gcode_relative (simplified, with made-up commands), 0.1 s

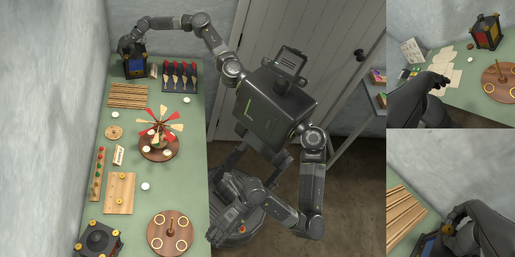R 158 -826 176, -1 0 -100, 85 -52 -1, 15, tips 15 33 123, 25 64 125, 6 62 124, -10 40 62, -21 40 55. L 482 203 287, 0 0 -100, -100 0 0, 96, tips 15 12 123, 21 -106 124, 4 -106 125, -13 -107 122, -28 -104 102. Base. Camera 939 374 1521, -45 -37 -81, -74 67 10

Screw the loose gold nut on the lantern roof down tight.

T1 G91 G1 X0.7 Y0.7 Z0.0 A0.1 B-0.1 C-6.5 S0.2
T1 M100 (thumb) -0.5 -1.5 1.5
T1 M100 (index) -0.3 1.2 0.1
T1 M100 (ring) 0.1 -0.2 -2.6
T1 M100 (little) -0.4 -0.2 -1.5
T2 G91 G1 X0.4 Y0.0 Z-0.2
